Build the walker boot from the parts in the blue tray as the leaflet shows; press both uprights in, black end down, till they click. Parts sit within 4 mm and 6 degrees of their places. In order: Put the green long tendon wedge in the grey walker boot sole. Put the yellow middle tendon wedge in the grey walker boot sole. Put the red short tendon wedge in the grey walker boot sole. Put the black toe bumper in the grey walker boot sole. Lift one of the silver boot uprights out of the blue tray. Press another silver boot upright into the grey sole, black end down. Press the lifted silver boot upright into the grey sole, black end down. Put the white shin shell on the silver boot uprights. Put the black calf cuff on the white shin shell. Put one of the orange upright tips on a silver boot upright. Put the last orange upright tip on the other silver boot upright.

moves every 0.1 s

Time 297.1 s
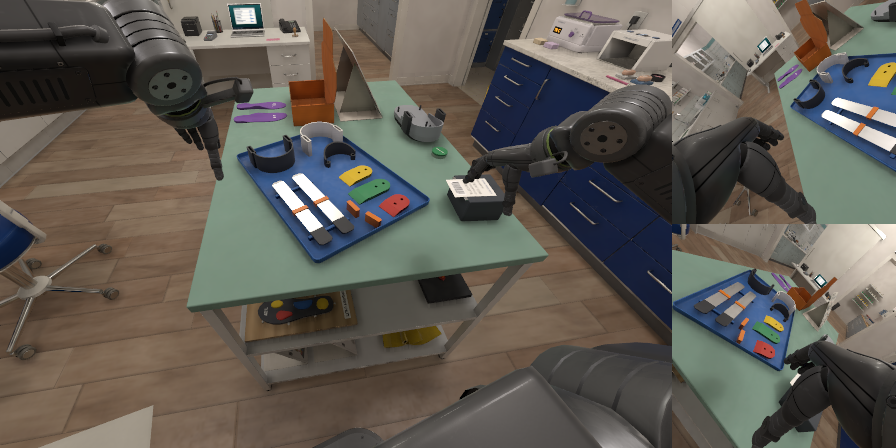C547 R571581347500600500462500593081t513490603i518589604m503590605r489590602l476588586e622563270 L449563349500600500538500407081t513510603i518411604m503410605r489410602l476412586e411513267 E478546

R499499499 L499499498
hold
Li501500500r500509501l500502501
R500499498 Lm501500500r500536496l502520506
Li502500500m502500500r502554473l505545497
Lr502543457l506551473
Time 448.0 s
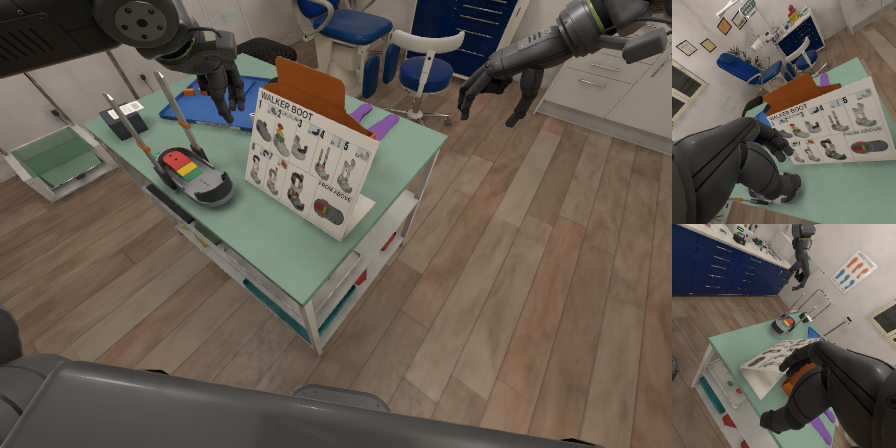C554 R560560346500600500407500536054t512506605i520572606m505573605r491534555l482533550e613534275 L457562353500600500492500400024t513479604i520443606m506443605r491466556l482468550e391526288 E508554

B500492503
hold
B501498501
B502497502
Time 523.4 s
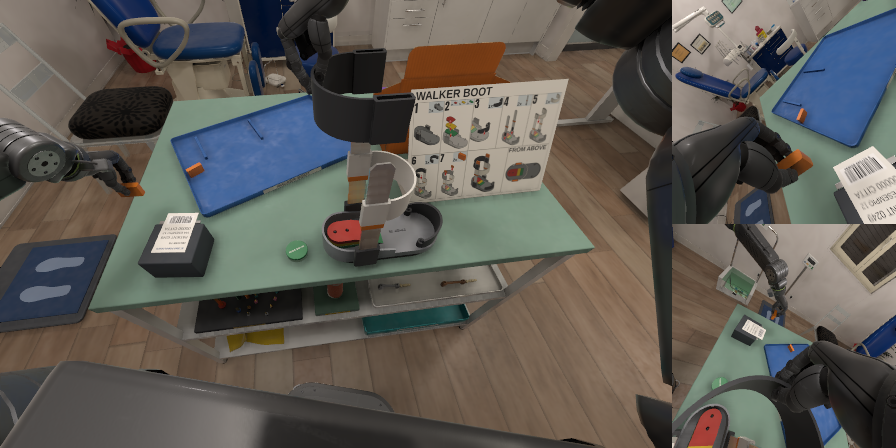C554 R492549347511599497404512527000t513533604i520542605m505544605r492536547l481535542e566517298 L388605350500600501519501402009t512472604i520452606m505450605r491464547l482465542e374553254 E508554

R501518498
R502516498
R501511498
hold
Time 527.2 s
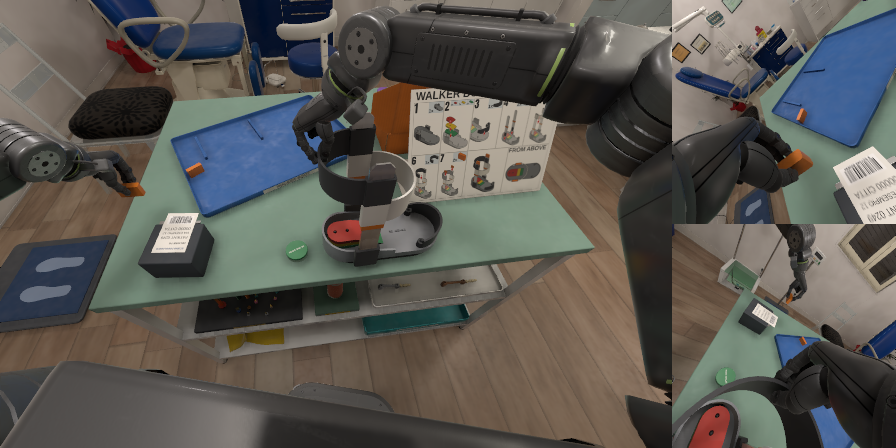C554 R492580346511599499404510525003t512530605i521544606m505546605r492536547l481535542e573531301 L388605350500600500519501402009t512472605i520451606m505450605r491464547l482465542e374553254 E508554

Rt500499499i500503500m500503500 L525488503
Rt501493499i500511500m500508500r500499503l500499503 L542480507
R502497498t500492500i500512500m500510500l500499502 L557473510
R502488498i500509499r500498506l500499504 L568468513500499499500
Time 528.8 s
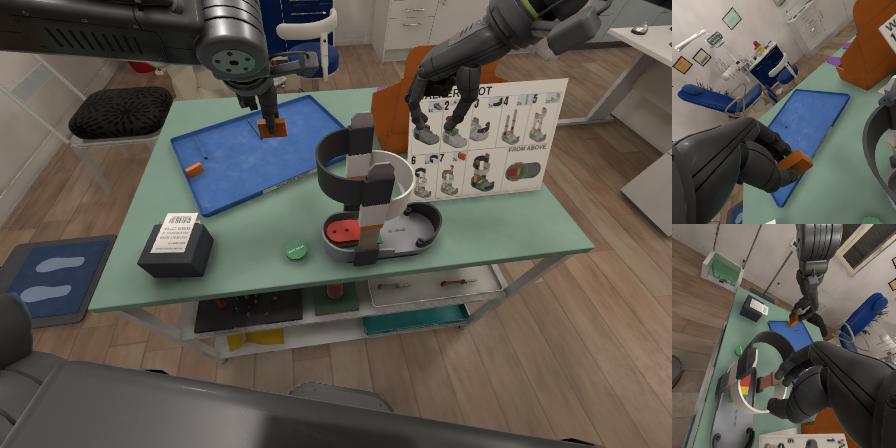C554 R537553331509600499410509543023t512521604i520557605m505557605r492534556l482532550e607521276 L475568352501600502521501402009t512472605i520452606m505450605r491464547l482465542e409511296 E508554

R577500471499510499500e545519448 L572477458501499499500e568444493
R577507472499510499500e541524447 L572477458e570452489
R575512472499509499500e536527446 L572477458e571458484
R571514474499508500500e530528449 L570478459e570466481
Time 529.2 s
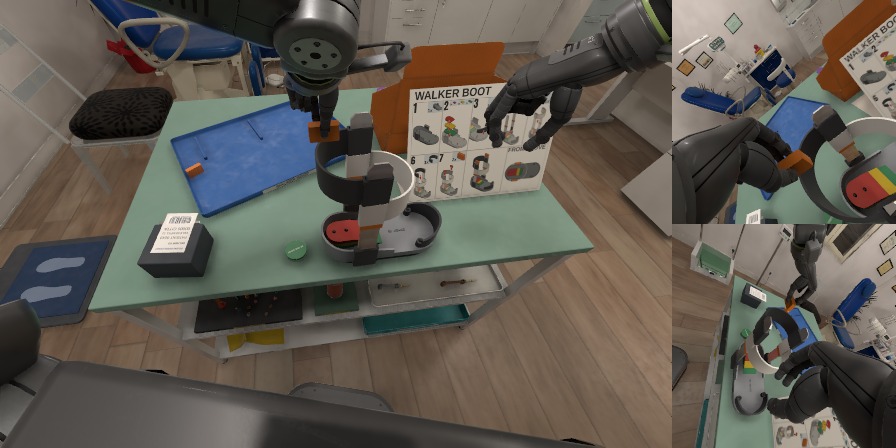C554 R561555323509600498415509553023t512521604i520557605m505557605r492534556l482532550e620527259 L498561340501600503522502403009t511472605i520452606m505450605r491464547l482465542e431495293 E508554

R564514476499508500500e523526453 L566480460500499499500e564475483
R552512480499507499500 L555485466e552485488
R538509485499505499500 L542493474e540493493
R522506491 L524503484
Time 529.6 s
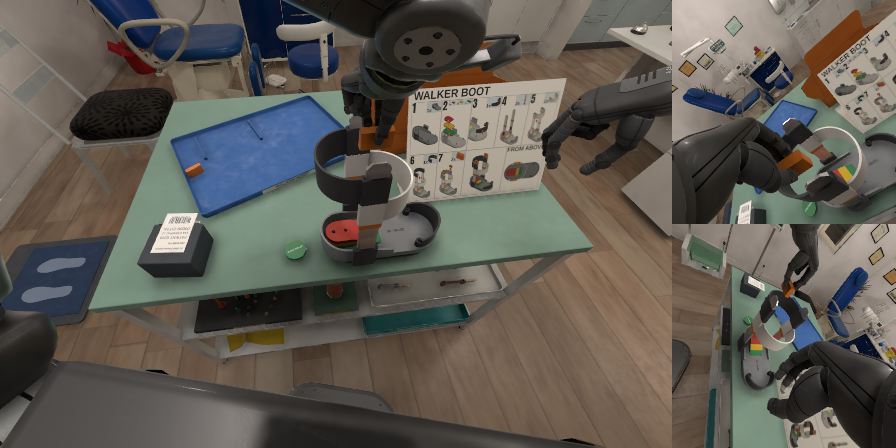C554 R578559317509600496419509558023t512521604i520557605m505557605r492534556l482532550e626535246 L516557330502600503523503403009t511472605i520452606m505450605r491464547l482465542e448488289 E508554

L511511492
L503511496
hold
hold
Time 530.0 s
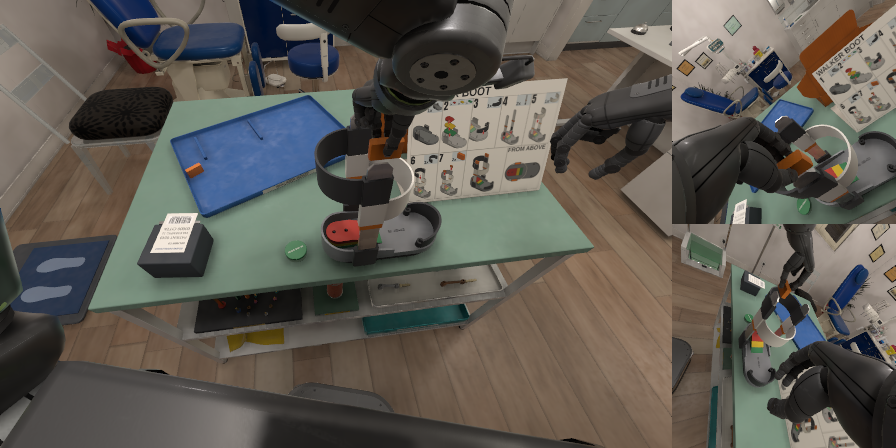C554 R580560317509599496420510559023t512521604i520557605m505557605r492534556l482532550e628536244 L518560328502600503523502403009t511472605i520452606m505450605r491464547l482465542e453488289 E508554

hold
hold
Lt504478491
hold
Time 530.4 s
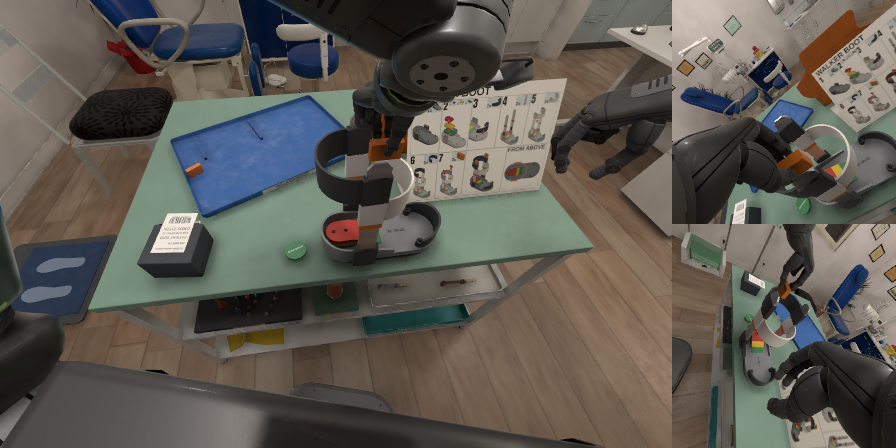C554 R580560317509599496420510559023t512521604i520557605m505557605r492534556l482532550e627536244 L518560328502600503523502403009t512472605i520452606m505450605r491464547l482465542e453488289 E508554

hold
R497499499
R496499499 L497500499
R496499500 L496500499
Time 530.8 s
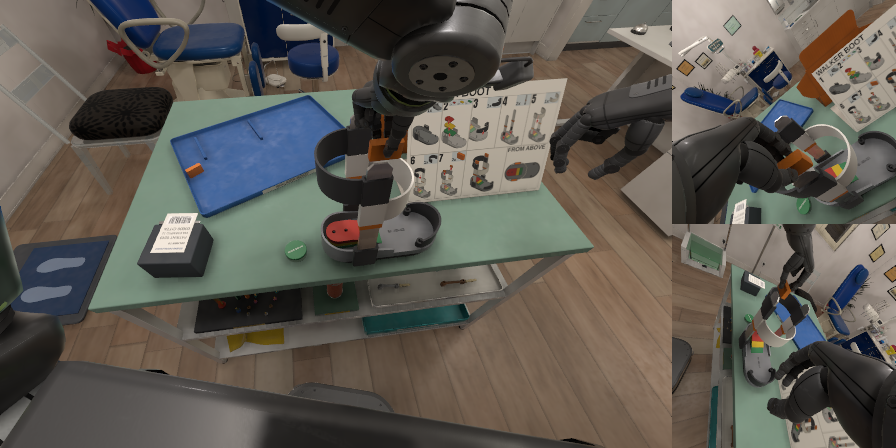C554 R579559317509599496420510559023t512521604i520557605m505557605r492534556l482532550e627536244 L518560328502600503523502403009t512472605i520451606m505450605r491464547l482465542e452488289 E508554

hold
hold
R498499499
L499499499
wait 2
L498502498
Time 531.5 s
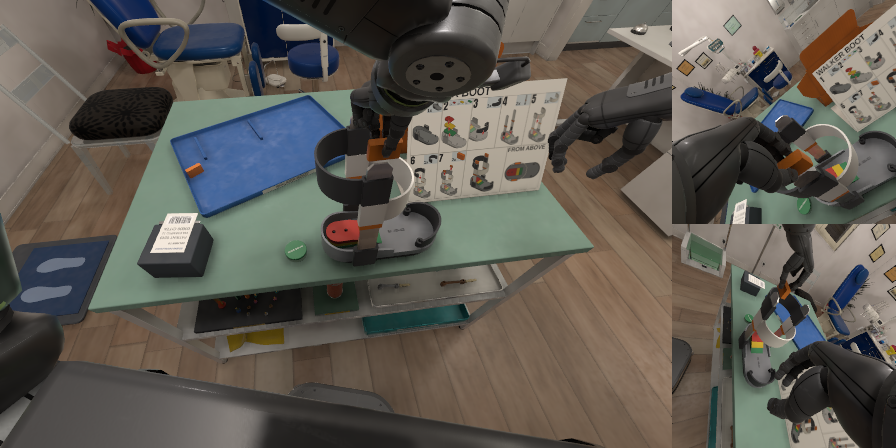C554 R579559317509599496420510559023t512521604i520557605m505557605r492534556l482532550e627536245 L517560329502600503523502403009t512472605i520451606m505450605r491464547l482465542e452488289 E508554

L498504498500500501500
L498507498
L498507498
L498508499
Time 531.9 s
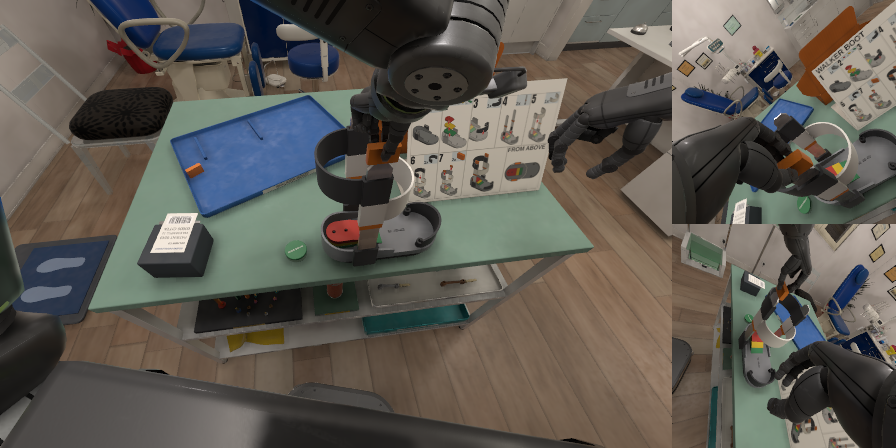C554 R579559317509599496420510559023t512521604i520557605m505557605r492534556l482532550e627536245 L517562328501600503523502403009t512472605i520451606m505450605r491464547l482465542e453489290 E508554

L498509499
L498507499
hold
hold
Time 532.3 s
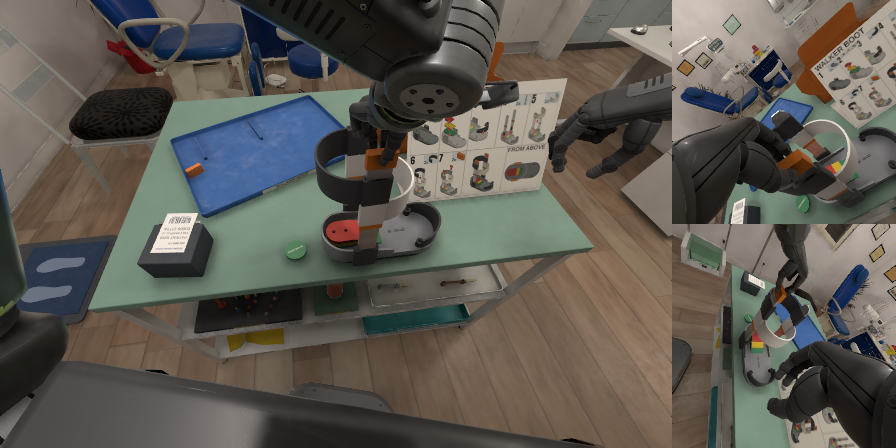C554 R579559317509599496420510559023t512521604i520557605m505557605r492534556l482532550e627536245 L517564328501600503523502403009t512472605i520451606m505450605r491464547l482465542e453489290 E508554

hold
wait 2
L499504499
L499509499
L499513499
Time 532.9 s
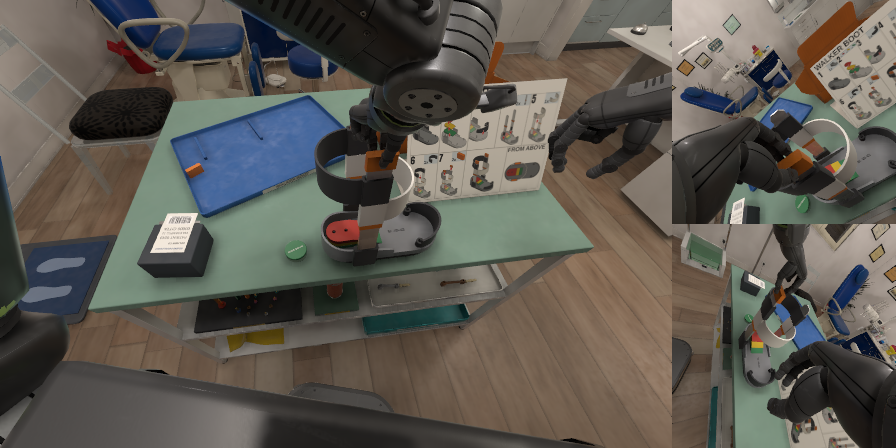C554 R579559317509599496420510559023t512521604i520557605m505557605r492534556l482532550e627536245 L517565328501600503523502403009t512472605i520451606m505450605r491464547l482465542e454490291 E508554

L499513499
L498509499
L498505499
hold
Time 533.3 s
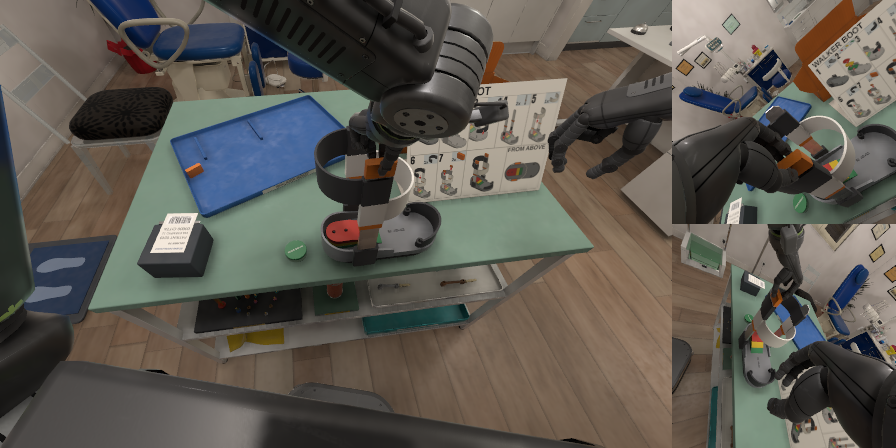C554 R579559317509599496420510559023t512521604i520557605m505557605r492534556l482532550e627536245 L517569328501600503523502403008t512472605i520451606m505450605r491464547l482465542e455491292 E508554

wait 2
L498500499t503484494i499509497m500507497
L498499499t501494498i500503499m500502499
L498498499t500501500i500499500m500499500
Li499499500m500499500
Lt500501500i499498500m500498500
L499499499t500502500i499498500m500498500
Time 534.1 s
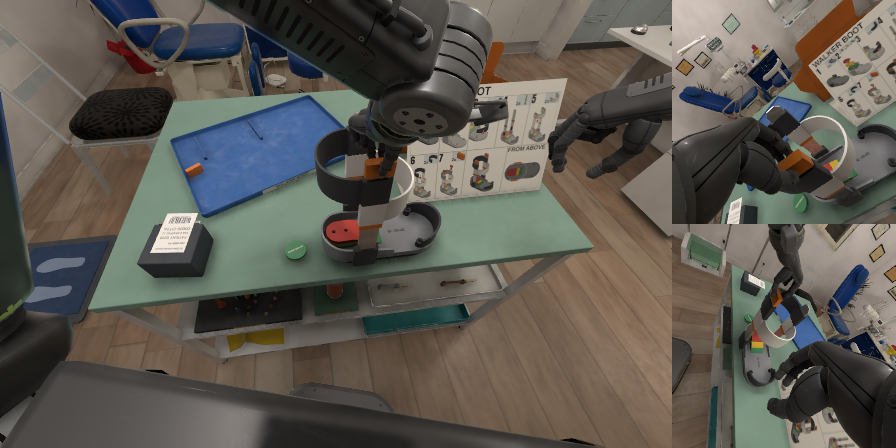C554 R579559317509599496420510559023t512521604i520557605m505557605r492534556l482532550e627536245 L517568328501600503523502403013t512474605i520449606m505448605r491464547l482465542e454491292 E508554

Lt500505500i500493500m500495500r500500501l500501501
L499497499t500507500i500491500m500493500r500502503l501502502
L499488499t500505500i500493500m500495500r500501505l500501503
L496477501i500497499r500501503l501502504e492494493
